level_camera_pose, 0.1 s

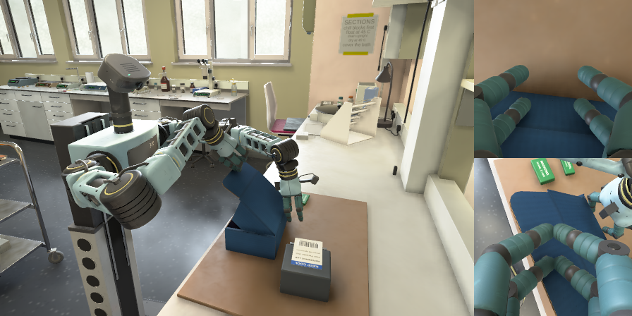R 2 359 876, 49 77 40, 73 -12 -67, 0, tips 19 -6 131, 19 7 130, -19 8 130, -19 -5 130. L 188 528 849, 20 98 -4, -20 0 -98, 44, tips 18 30 131, 19 -30 131, -19 -31 131, -19 30 131. Base. Camera 608, 0 36 93, 100 1 0
R501590469549577540573488433000t500500500i500500500m500500500r500500500 L547632462520598496480500402044t500500500i500500500m500500500r500500500 B500500500

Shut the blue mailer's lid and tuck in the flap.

R499594470557576532574470440000t500502499i500496499m500496498r500503499 L547632462520598496480500402045m500502500
